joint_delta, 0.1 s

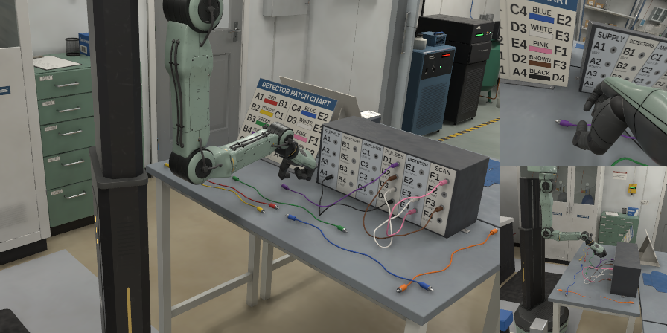R joints -25 -6 103 8 -55 25, 499 266 59, -4 40 -92, 99 11 0, 13, tips 22 33 129, 23 79 131, 8 53 89, -13 48 79. Torso joints 808. Base. Camera -266 -1411 831, 32 87 -37, 95 -32 4

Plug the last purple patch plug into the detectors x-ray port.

R498501482512515487501t500500500i500500500m500500500r500500500
